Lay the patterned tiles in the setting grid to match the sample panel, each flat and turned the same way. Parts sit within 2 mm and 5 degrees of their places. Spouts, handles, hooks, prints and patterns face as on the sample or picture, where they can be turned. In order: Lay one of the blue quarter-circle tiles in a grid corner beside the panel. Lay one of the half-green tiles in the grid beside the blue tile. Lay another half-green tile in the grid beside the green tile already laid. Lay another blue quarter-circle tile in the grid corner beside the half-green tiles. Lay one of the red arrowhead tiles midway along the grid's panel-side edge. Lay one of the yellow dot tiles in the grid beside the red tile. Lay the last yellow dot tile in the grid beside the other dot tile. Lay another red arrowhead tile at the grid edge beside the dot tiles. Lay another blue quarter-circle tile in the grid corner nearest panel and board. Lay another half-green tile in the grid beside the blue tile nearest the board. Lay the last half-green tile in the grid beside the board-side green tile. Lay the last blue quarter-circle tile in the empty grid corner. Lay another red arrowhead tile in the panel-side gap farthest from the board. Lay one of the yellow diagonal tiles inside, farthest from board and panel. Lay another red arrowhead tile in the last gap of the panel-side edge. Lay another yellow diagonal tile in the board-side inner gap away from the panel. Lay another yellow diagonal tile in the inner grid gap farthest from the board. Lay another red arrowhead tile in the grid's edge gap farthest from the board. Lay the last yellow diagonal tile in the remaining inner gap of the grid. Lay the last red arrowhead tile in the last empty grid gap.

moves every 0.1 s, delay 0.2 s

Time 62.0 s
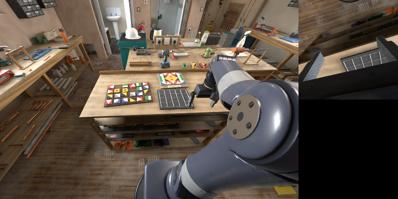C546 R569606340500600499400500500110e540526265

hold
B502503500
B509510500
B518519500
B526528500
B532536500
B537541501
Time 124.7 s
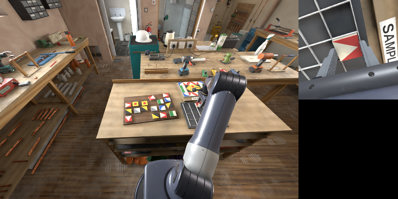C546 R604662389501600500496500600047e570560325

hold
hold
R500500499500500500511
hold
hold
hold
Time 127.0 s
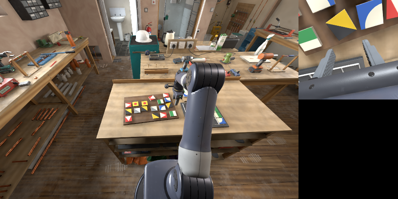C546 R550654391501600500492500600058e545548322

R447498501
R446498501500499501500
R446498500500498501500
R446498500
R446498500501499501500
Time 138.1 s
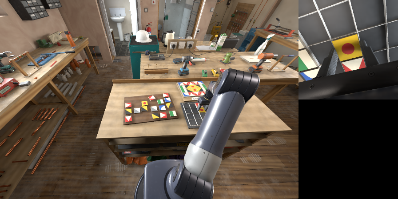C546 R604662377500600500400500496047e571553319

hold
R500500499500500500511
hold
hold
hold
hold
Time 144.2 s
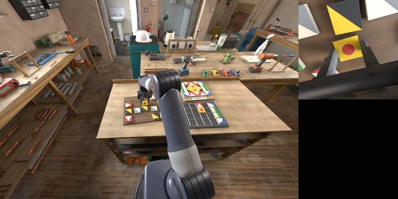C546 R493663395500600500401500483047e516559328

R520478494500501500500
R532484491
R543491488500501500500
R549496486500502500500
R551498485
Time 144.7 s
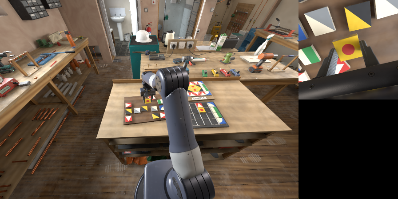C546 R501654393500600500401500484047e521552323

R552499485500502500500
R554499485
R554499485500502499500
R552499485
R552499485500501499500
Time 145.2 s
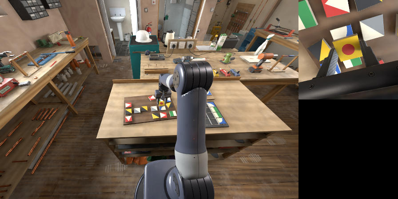C546 R529653385499600500401499487047e534545317

R553498484500502500500
R554498485500502500500
R552499485
R552500485500502499500
R553499485
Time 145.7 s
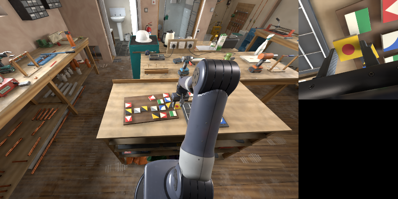C546 R557653377499600500401499490047e547541312

R553499485500502499500
R552499485
R549500485500501500500
R546500486500502500500
R539503489
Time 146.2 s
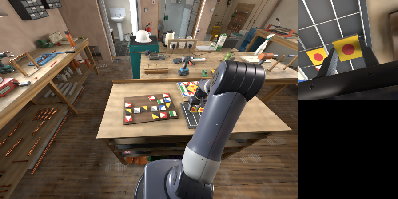C546 R586653369500600500400500493047e559541309

R530507491500502499500
R519511494
R509511497
R503506499
hold
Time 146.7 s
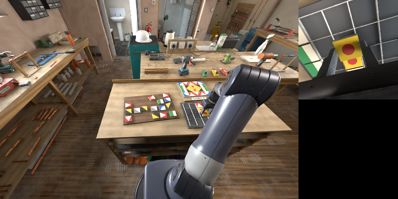C546 R604656364500600500400500496047e569545308

hold
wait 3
R499500500
hold
hold
hold
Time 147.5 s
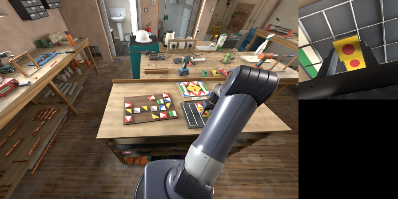C546 R605658364500600500400500496047e569545309

R499502499
R498505499
R498507500
R500507500
R500506499
R500504499
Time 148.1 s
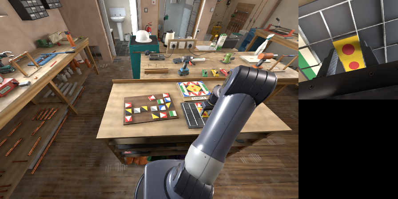C546 R605660364500600500400500496047e570546310

R500503499
hold
hold
R499500500
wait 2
R500499499
hold
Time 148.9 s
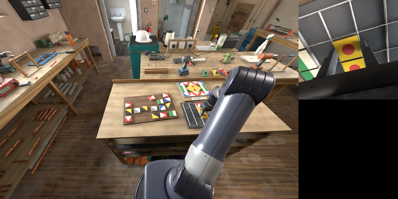C546 R605662363500600500400500496047e571547311

hold
hold
R500500500500500500511
hold
hold
R499499499
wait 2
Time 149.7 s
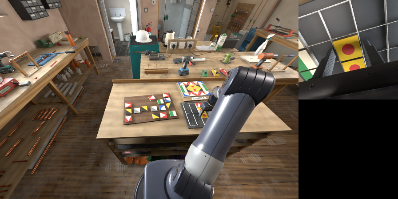C546 R605662364500600500400500496058e571547311

hold
R499493500
R495486502500501500500
R486483506500504500500
R477484510500508500500
R467489515500511500500
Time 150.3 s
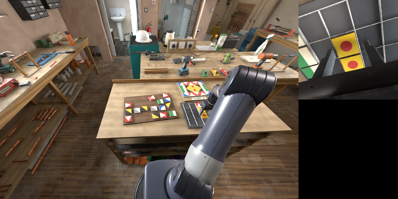C546 R603658364500600500400500497058e569546310

R459495519500513501500
R454498522500514501500
R451498523501515500500
R450498524501515500500
R450497524500515501500
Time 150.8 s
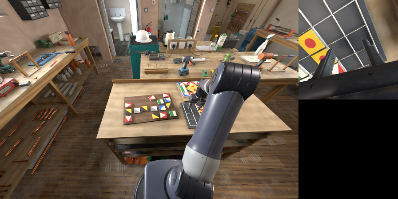C546 R583655374500600500402500520058e560544312

R450497523500514501500
R450498523500514501500
R452497523500515501500
R451497523500515501500
R450497523501514500500
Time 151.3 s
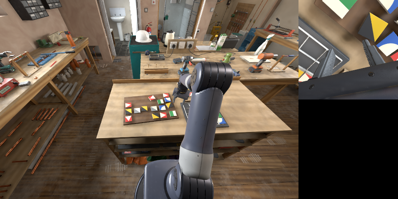C546 R556653388500600500411500546058e547546319

R451498523501514500500
R451497523500515501500
R452498523500515501500
R454499521500515501500
R457500519501514501500
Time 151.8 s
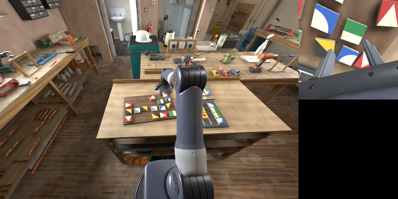C546 R526652402500600500430500571058e532555328

R464504517501514501500
R472508513500514500500
R484511508500512500500
R492511503501509501500
R498506500501505501500
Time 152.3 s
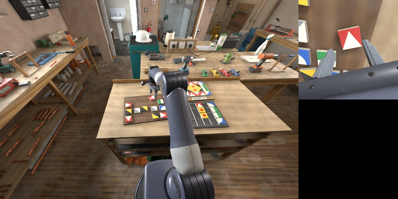C546 R509655411501600500449501586058e525563334

R501502499
hold
R501499499500500500500
hold
R501500499
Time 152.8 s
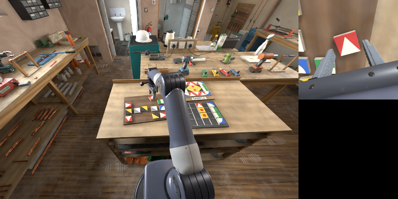C546 R508658411500600500455500589058e523565335

R501505499
R500511499
R500511499
R501508499
R501504499
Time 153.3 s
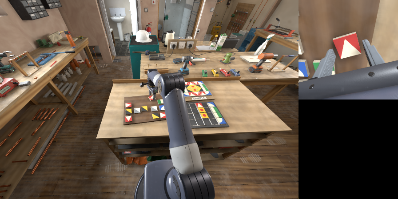C546 R508661411500600500454500589058e523567336

R501502499
hold
R501500499
R500500499500500500485
hold
hold
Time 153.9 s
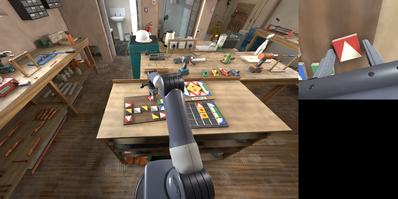C546 R508663411500600500454500589058e523568337

hold
hold
R501499500500500500494
hold
hold
hold
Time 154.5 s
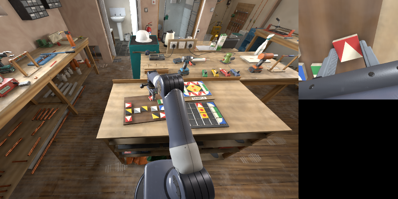C546 R508663411500600500454500589047e523568337

hold
hold
R502498498
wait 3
R502493499
R503485497500499500500
R510479493500496500500
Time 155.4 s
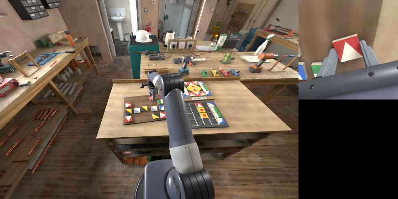C546 R508663411500600500454500589047e523568337

R518478489500493500500
R528484483500490500500
R536491477500488500500
R542496474500487500500
R546498472500487500500
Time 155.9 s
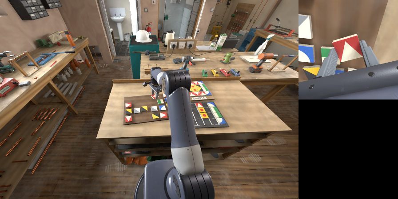C546 R515654407500600500446500584047e527559331

R546498472500487500500
R545498472499487500500
R546498471499487499500
R546499472500487499500
R546498471500487500500
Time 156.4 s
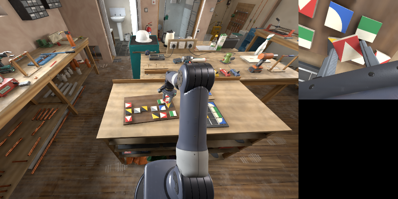C546 R539653392499600500427499568047e539548322

R546498471500487500500
R545498472500487499500
R546499471499487499500
R545499472499487499500
R546499471500487500500
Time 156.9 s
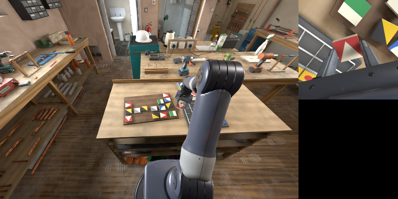C546 R566653375499600500411499546047e552541311

R546498472500487500500
R545499472500487499500
R543500473499486499500
R540500475499486499500
R535503479500487499500
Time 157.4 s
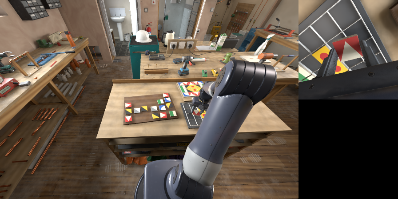C546 R588653361499600500403499525047e560539304

R527507483500488499500
R517511489500489500500
R508511494500491500500
R502506498
R500501499
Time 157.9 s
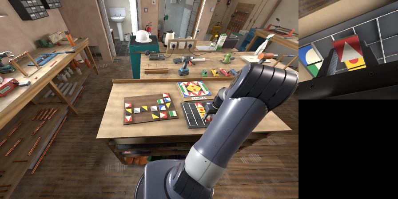C546 R605656351499600499400499501047e568540302

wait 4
R499500500
hold
R499500500
hold
hold
R500503499499500500500
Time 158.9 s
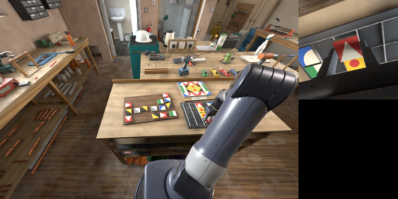C546 R605658351500600499400500497047e569541302

R500507498
R500508499
R500507499
R500506500
R500505500
R499503499
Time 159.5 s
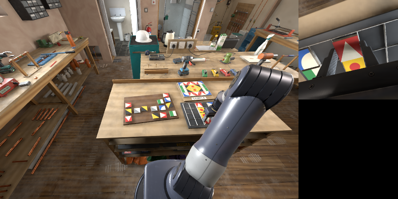C546 R605661350500600498400500497047e570542304

R499501499
hold
hold
R499500499500500500511
hold
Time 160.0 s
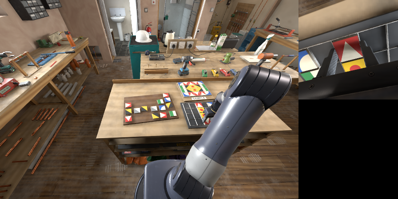C546 R605662350500600498400500497047e570543305

hold
hold
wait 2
R499493500
R496486502
R486483505
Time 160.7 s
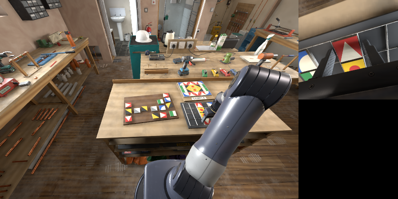C546 R605662350500600498400500497058e570543304

R476484509500499500500
R466489513
R458494517500499501500
R453497520501498501500
R451497521
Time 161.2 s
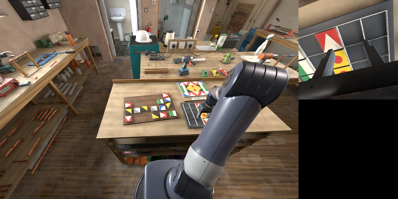C546 R593655355500600498400500496058e563539303

R449497521501499500500
R448496521
R449495521500499501500
R450496520500498501500
R449497520
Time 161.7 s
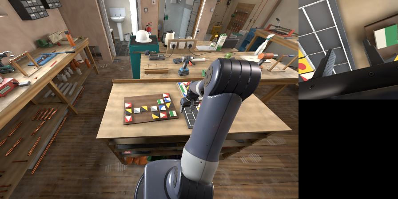C546 R566653367500600499400500494058e551538307

R449497520501499500500
R452498519501499501500
R456499518501498501500
R463504515
R470509512
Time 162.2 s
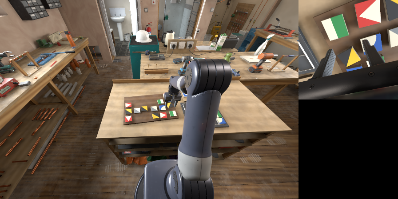C546 R539652378500600500400500491058e540541312

R482511507500499501500
R492511503
R498507501
R500502500
hold
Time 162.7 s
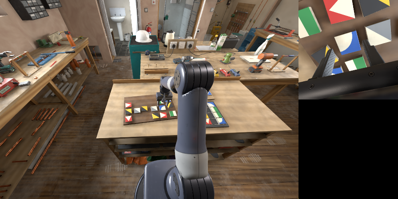C546 R528657383500600500401500489058e534546318

hold
hold
hold
R502499498
hold
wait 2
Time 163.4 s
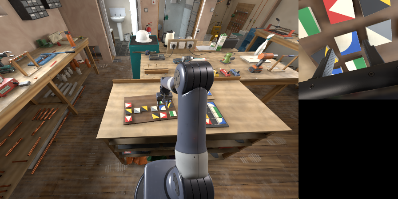C546 R528657383500600500401500489058e534545318

R500506499
R501512498
R501512498
R501508498
R500505499
R500503499
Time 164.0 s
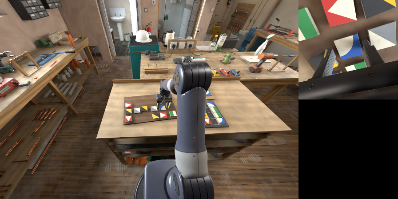C546 R528662383500600500401500489058e534547320

hold
hold
R501499500501500500485
hold
hold
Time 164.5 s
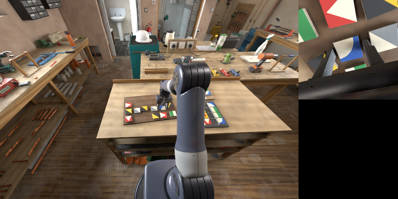C546 R528663383500600500401500489055e534547321

hold
hold
R500499499500500500494
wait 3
R501493499
R503486499
R508480500
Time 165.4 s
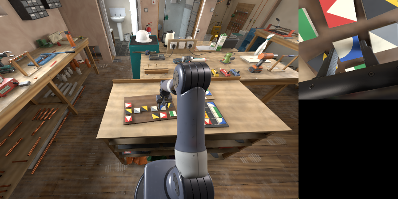C546 R528663383500600500401500489047e534547321

R516478501
R528483503499501500500
R538492503499502500500
R545496505500502500500
R548497505500502499500
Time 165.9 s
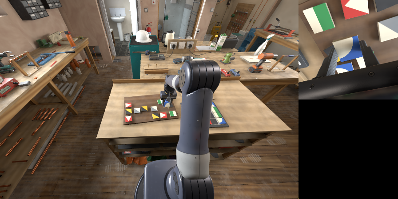C546 R540654384499600500400499491047e539544317

R549497505
R547498505500501500500
R546498505501502500500
R543500504500502499500
R536503503500502499500
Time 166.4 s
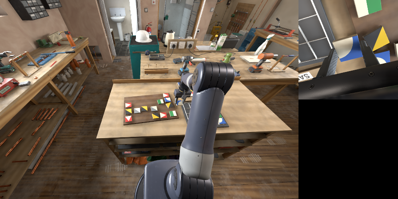C546 R563653387499600500400499493047e549546319

R528507502
R517510501500501500500
R507510500500501500500
R502507500
hold
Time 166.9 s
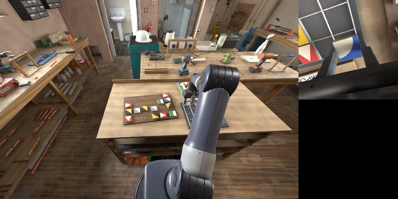C546 R578657388500600499400500496047e557551322

hold
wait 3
R499499499
hold
hold
hold
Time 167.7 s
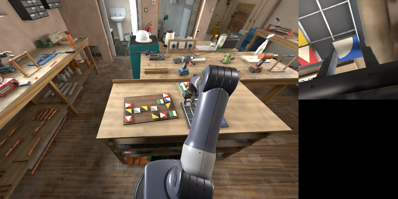C546 R578657389500600499400500497047e557551322

R501502498
R501506497
R501507498
R500507499
R500506499
R500504499
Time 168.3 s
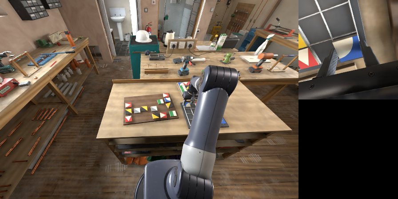C546 R578660388500600499400500497047e558552323

R500502499
R500501499
R499500499500500501500
R499500499
hold
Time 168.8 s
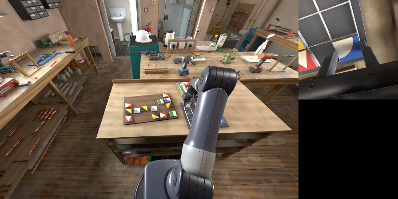C546 R578662388499600499400499496047e558553324

hold
R499499499500500500511
hold
hold
hold
hold
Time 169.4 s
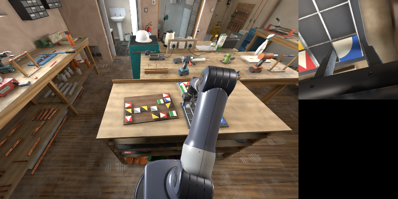C546 R578662388499600499400499496058e558553324

hold
R500493500
R497487500
R489483501
R479483503501499500497
R468488506501497500500
R460494508500497500500
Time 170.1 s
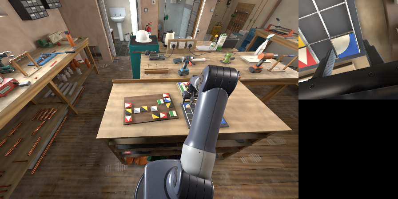C546 R576658389499600499400499496058e556551322

R454496509500497500500
R452495509500497500500
R452494509500497500500
R451495510500497500497
R453497509500497500500
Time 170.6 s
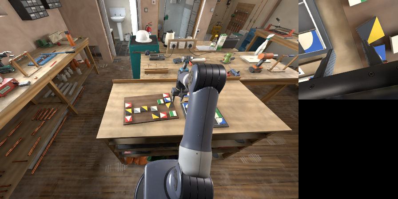C546 R554654393500600500400500491055e546550323

R457499508500497501500
R464504507500497501500
R473509505501498500500
R484512502501498500500
R493510500500498500500
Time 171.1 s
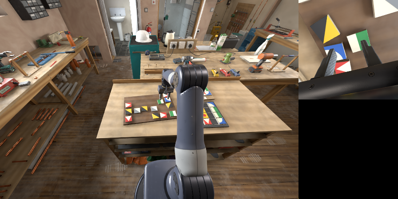C546 R529654399500600500401500485052e533553327

R498506500
hold
R501499499
hold
hold
